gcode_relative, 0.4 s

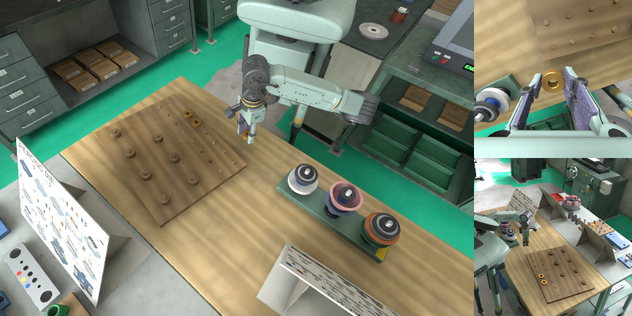R 517 -6 172, 0 -1 -100, -68 -73 1, 38. Base. Camera 1059 138 835, -54 -17 -82, -37 93 5

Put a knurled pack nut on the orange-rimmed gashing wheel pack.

G91 G1 X25.1 Y88.8 Z20.6 A-0.1 B0.1 C15.8 S25.6
